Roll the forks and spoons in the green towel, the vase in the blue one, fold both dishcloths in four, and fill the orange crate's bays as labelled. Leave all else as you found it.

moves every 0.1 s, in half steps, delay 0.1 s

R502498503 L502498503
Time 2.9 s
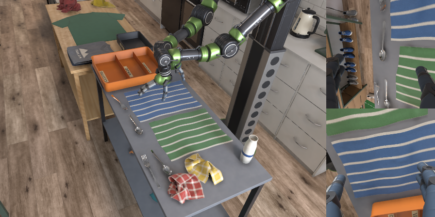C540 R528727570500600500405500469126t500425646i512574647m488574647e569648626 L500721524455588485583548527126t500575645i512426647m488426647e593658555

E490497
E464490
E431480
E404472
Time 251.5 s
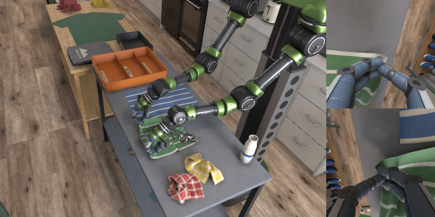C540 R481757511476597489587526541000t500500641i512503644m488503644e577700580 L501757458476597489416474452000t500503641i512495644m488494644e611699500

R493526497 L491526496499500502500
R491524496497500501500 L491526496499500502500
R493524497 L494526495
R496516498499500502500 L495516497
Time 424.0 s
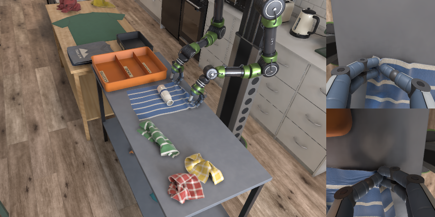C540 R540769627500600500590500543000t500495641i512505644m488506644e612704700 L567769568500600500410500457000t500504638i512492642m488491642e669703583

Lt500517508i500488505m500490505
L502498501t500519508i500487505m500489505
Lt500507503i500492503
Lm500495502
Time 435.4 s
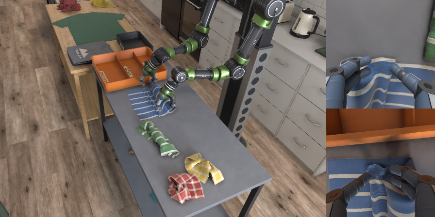C540 R491757605492598518591500542034t500474646i512525646m488525647e575703662 L519758543500600500410500456034t500526646i512475646m488475647e619704574

R515454500492500498500 L503462488500494500500
R520458500491500500500 L504466486500494500500
R528462497489500504500 L504468486
R535466496486498507500 L504470486500496500500
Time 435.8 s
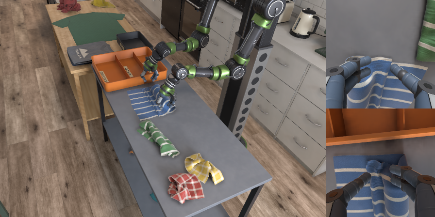C540 R493749605493599513591501542034t500474646i512525646m488525647e577703664 L519752541500600500412500452034t500526646i512475646m488475647e618704574

R542470495484498510500 L502474486500496500500
R546472495482498511500 L502476486500496500500
R549474494481500513500 L500476487500496500500
R551474495481500513500 L500478487500496500500
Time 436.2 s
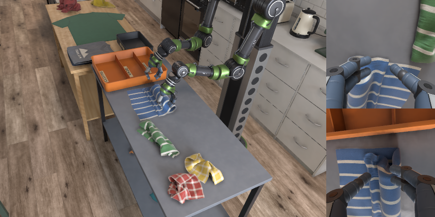C540 R500744604487599503590510543034t500474646i512525646m488525647e584705669 L520747538500600500413500450034t500526646i512475646m488475647e617703573

R549476494481498513500 L500478485500494500500
R546476495483498514500 L502480486
R532484497 L502484490
R518492499493500506500 L502492496
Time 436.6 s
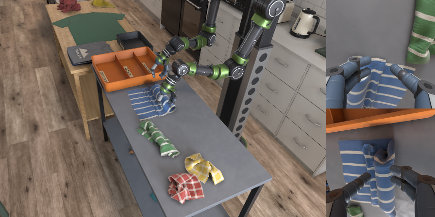C540 R508739603479597492588523541034t500474646i512525646m488525647e592707677 L519743535500600500415500447034t500526646i512475646m488475647e615703572

R506498501497500501500
hold
R500498500
hold
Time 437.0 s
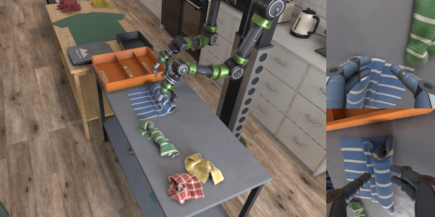C540 R510738602477597489588526541034t500474646i512525646m488525647e594707679 L519742534500600500415500447034t500526646i512475646m488475647e615703571

Rt500511501i500497502m500497502
Rt500527501i500494506m500495506
Rt500547495i500488508m500489507
Rt500556483i500486506m500484505
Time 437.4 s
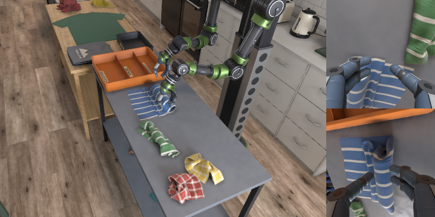C540 R510738602477597489588526541023t500484647i512523649m488524649e594707679 L519742535500600500415500447034t500526646i512475646m488475647e615703571

Rt500542482m500488503
Ri500491500m500492501
Rt500517488m500491500
Rt500516489i500489499m500491499
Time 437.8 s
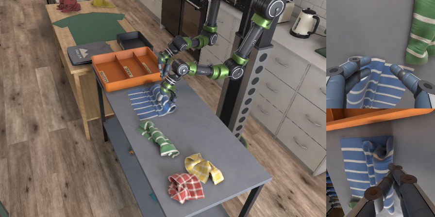C540 R510738602477597489588526541000t500521644i512522657m488523657e594707679 L519742535500600500415500447034t500526646i512475646m488475647e615703571

Rt500515488m500491499
Ri500489499m500492499 L502496501
R502498501t500515488i500490499e497512497 Le496510498
Rt500516487i500489499e495522496 Le494520499
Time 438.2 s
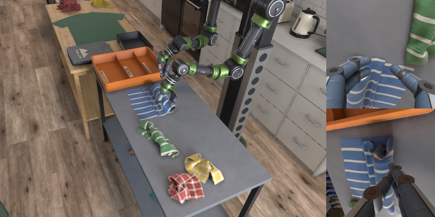C540 R510738602477597489588526541000t500520644i512523658m488523657e594707679 L519742535500600500415500447034t500526646i512475646m488475647e615703571

Ri500488499e493532492 Le492530498
R502496501t500518485i500490499e492538490 Le488534497
Rt500516486i500489499e490542489 Le486538496
Rt500518484m500493500e490546489 Le486542496
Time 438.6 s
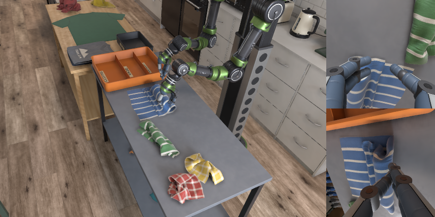C540 R510738602477597489588526541000t500520643i512523658m488523657e593712678 L519742534500600500415500447034t500526646i512475646m488475647e614707571

Re489546486 Le485542495
R502498501t500516486i500490499m500494500e487546485 Le485542495
Rm500493499e487542485 Le485538495
Rm500491499e489538486 Le485534495
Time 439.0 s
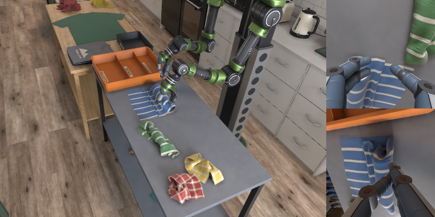C540 R510738602477597489588526541000t500520642i512523658m488524658e592720676 L519742534500600500415500447034t500526646i512475646m488475647e612715570

R502500501t500516486i500490499m500489499e490530489 L502498501e486526496
Rt500516485e492522490 L502500501e490520498
hold
Rt500516485
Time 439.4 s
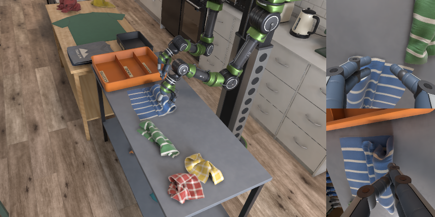C540 R510738602477597489588526541000t500519642i512522658m488522658e590726674 L519742534500600500415500447034t500526646i512475646m488475647e610720570

Ri500492499m500492499
Rt500517485
Rt500517484
Rt500516484i500493499m500493499
Lt500501500m500499500
R500500496497500507500 L504500502t500509500i500491500m500491500
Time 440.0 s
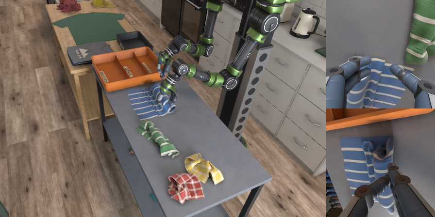C540 R510738602477597489588526541000t500518641i512521658m488521658e590726674 L519742534500600500415500447034t500526646i512475646m488475647e610720570

R497500488492500516500m500495499 L504502500t500518500i500483500m500482500
R495500482488500525500 L506502501t500524500i500476500m500476500
R493500477487500529500m500496500 L506502501t500527500i500473500m500473500
R493502477487500529500m500499500 L506502501t500523500i500476500m500476500
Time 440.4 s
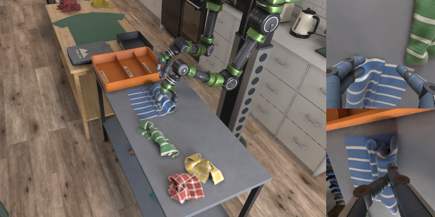C540 R509738600469594486585534540000t500517641i512520657m488520657e592726676 L520743534500600500415500447065t500542646i512460647m488460647e610721570

R491502476487500529500m500499500 L507504499t500515499
R493502477487500529500m500499500 L507504499498498499500
R491500476486500531500t500516486 L507502499
R493500477486500531500 L506502501t500501500
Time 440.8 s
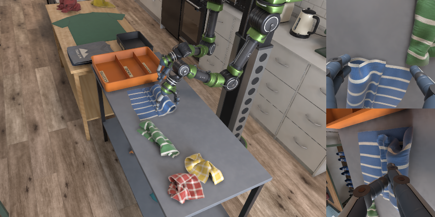C540 R507739596453586479578552536000t500518640i512520657m488521658e595727680 L521743534500600500415500447110t500564646i512437647m488437647e611721570

R493500477486500531500m500497500 L506502501
R493502477487500529500t500516487m500496500 L507502499
R491502476485498528500 L507502499
R491504476485498528500i500495499 L507502499
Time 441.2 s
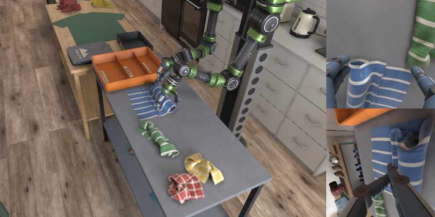C540 R505738591438573472567568531000t500518640i512520657m488522658e597727683 L522744534500600500416500447112t500565645i512437647m488436647e612721570

R490506478487500529500t500516487 L504502500
R492510479487500527500t500516488 L504502500
R491514481488500525500m500497500
R490518482488500525500
